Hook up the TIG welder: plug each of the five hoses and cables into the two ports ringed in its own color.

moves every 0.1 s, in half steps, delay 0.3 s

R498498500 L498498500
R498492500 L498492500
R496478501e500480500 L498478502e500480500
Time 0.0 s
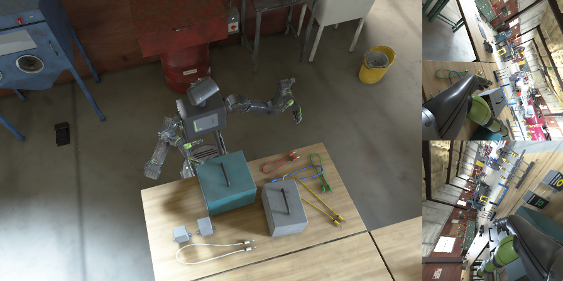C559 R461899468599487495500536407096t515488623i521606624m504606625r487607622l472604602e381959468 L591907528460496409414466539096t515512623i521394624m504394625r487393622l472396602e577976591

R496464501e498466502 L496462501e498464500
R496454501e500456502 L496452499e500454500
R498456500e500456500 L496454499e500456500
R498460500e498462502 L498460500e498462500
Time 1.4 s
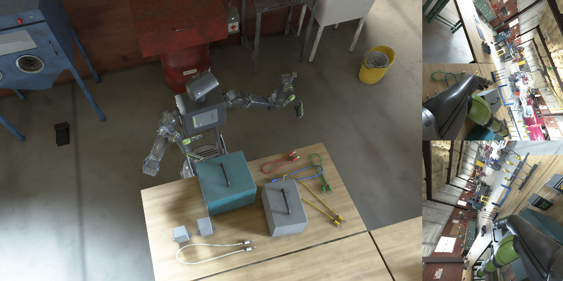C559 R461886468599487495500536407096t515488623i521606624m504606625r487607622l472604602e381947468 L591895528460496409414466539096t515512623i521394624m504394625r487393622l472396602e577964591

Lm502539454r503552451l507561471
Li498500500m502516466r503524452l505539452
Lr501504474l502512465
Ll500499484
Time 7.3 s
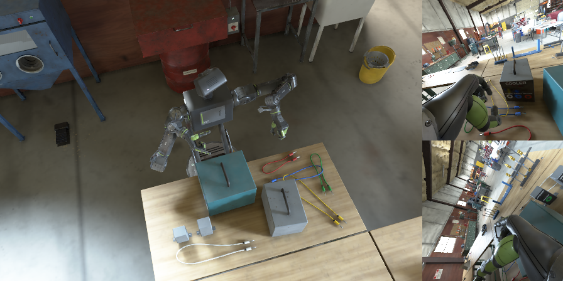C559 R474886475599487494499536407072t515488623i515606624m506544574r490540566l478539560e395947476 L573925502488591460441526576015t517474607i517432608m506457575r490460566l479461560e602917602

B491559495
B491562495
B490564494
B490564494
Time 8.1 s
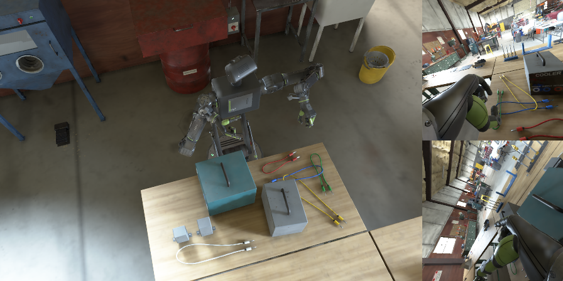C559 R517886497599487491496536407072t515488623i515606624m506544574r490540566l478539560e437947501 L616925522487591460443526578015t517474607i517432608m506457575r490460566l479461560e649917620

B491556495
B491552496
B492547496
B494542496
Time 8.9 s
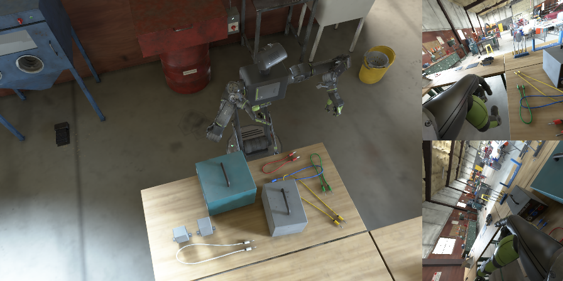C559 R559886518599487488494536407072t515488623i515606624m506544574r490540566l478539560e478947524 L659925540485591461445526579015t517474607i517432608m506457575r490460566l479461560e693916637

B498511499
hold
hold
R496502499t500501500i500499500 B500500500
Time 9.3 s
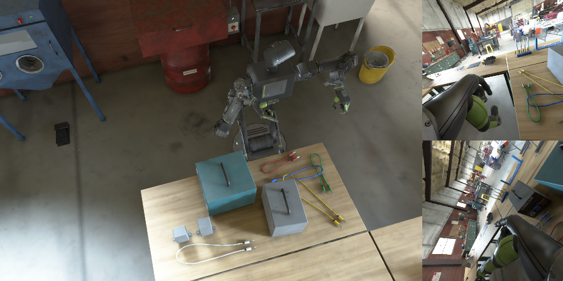C559 R568886523598487488493536407072t515488623i515606624m506544574r490540566l478539560e488947529 L668925543485591461446526580015t517474607i517432608m506457575r490460566l479461560e704916640

R502516498501496506500t500512502i500489502
R512532500499490514500t500514501i500487501
R519554497498486522500t500513499i500485496
R519570495499484526500t500510493i500488490
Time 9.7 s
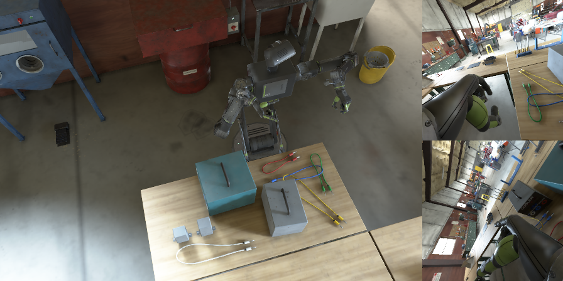C559 R568887522598487487493536407071t515488623i515605624m506544574r490540566l478539560e489947530 L668925543485591461446526580015t517474607i517432608m506457575r490460566l479461560e705916641

R520578493498482530500t500512485i500488483
R520580492496480530500t501510484i501490487
R520580492495480529500t501511489i501490493
R521578494495480529500t501512496i501491499
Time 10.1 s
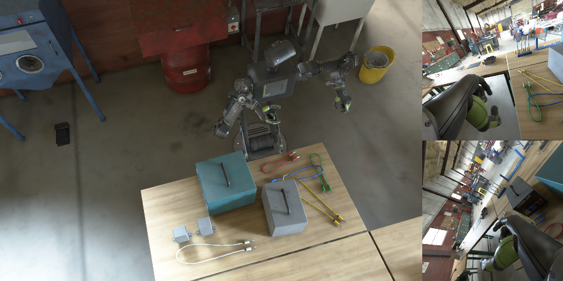C559 R573898522600502497496535406044t515505622i515585620m506544574r490540566l478539560e487953533 L669925544485591461446526580015t517474607i517432608m506457575r490460566l479461560e705917641

R523578494495482529500t501508499i501495500
R524578492493482529500t500502499i500497500
R524578492490480531500
R523578494491480529500t500499500
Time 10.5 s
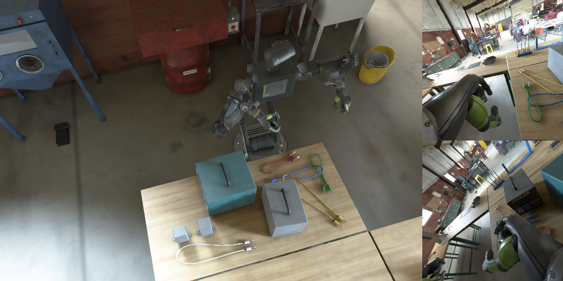C559 R577917520596525511503531405022t517520607i517571608m506544574r490540566l478539560e484959538 L669925544485591461446526580015t517474607i517432608m506457575r490460566l479461560e705917641

R523578494489482528500i500498499
R523580494487482528500t501508498i502491497m500500498r500501498l501500498
R525580495487482528500t500503499i500497499m499500500r500501500l501500500
R525578495487482528500t501509498i501494498m500500498r500500498l500500498
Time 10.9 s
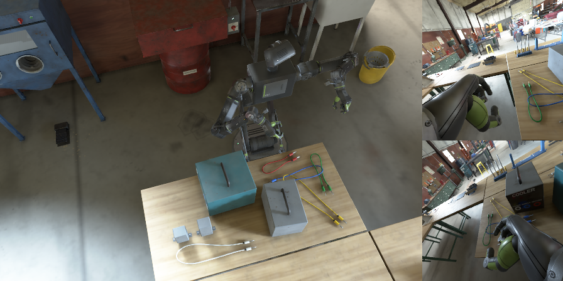C559 R583935519586546523511527404018t517523606i517569608m506544574r490540566l478539560e485962539 L669925544485591461446526580015t517474607i517432608m506457575r490460566l479461560e705917641

R523578496485480526500t500498501i499505502m500500501r500500501l500500501
R523580496483480525500
R525580497483482525500
R525578497481482525500
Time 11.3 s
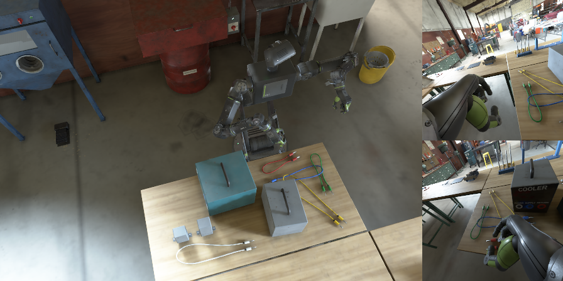C559 R588954517571565528519521404009t517528605i518563606m506544573r490540565l479539559e488964539 L669925544485591461446526580015t517474607i517432608m506457575r490460566l479461560e705917641

R525580497481482523500
R525580497480482523500
R523580498480480523500
R520576500480480521500
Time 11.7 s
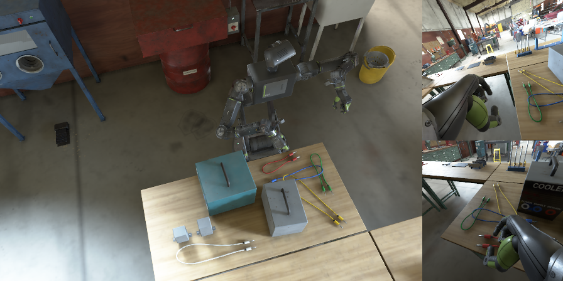C559 R593972516552580528530513406015t517526606i517568608m506544574r490540566l479539560e493967538 L669925544485591461446526580015t517474607i517432608m506457575r490460566l479461560e705917641

R514566499480484519500
R510554500483486515500
R504540501486490510500
R502526502491494506500
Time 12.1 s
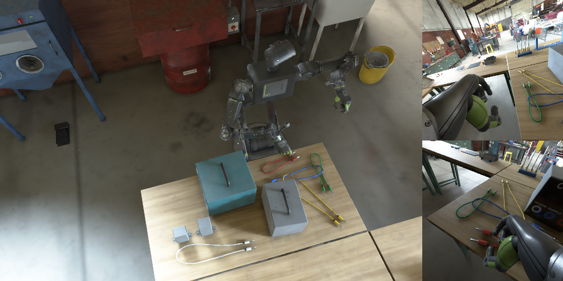C559 R598990515534591522543506410015t517526606i517568608m506544574r490540566l479539560e499970539 L669925544485591461446526580015t517474607i517432608m506457575r490460566l479461560e705917641

R499512504495496503500
hold
hold
hold
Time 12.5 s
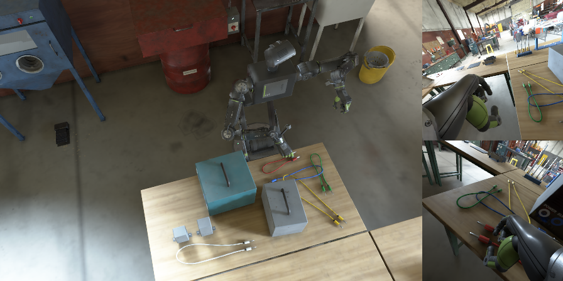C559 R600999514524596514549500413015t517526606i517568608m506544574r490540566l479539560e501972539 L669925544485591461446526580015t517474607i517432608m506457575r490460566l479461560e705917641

hold
hold
hold
R496496501
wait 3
R501512492500502500500
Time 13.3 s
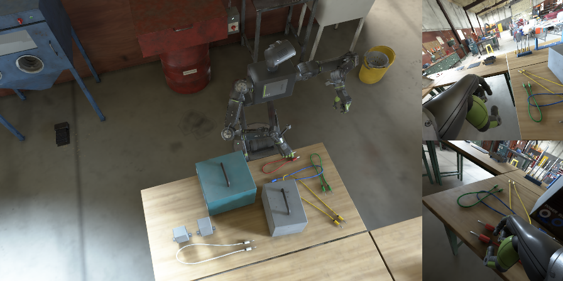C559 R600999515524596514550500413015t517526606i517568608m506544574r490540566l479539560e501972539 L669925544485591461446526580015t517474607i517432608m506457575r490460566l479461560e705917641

R503528484
R503540486
R500540490e501508506
R499530496e501504504
R498516500
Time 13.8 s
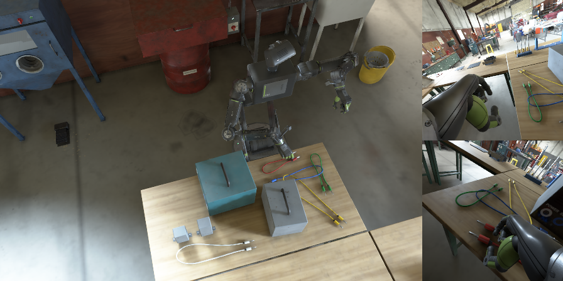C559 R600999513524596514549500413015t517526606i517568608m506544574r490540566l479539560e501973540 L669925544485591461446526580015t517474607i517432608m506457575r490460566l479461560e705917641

hold
R498502502500502502500
hold
R498502502500500500500
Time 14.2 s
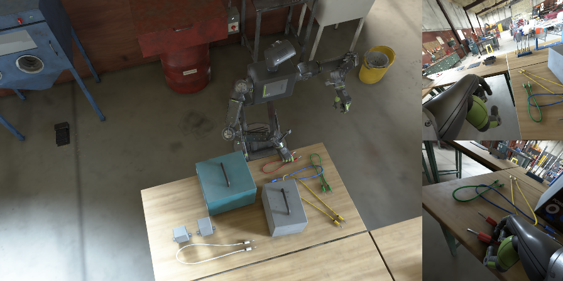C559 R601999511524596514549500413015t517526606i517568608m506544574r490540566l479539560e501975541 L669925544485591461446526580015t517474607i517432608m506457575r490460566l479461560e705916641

hold
Rt500500501
hold
Rt500505501i500496501
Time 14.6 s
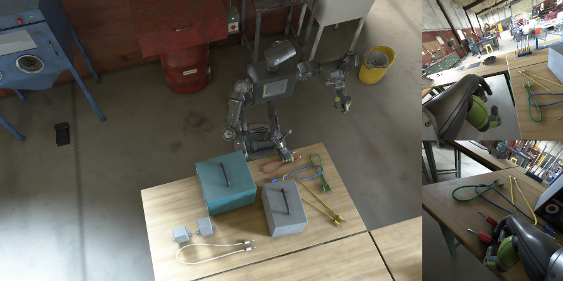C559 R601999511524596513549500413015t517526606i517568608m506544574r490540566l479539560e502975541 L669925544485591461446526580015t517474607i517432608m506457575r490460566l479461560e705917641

Ri500495500
Ri501495500
Ri501495500
Rt500502500i501495500
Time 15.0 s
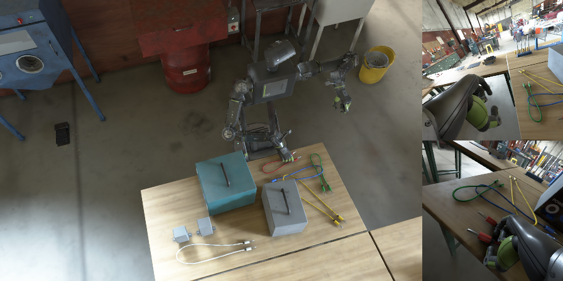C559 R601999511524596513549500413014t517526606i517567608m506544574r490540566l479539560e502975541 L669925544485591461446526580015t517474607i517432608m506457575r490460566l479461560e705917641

Rt500502500i500495500
Rt499503500i500495500
Rt499504500i500495500
Rt500504500i501495500
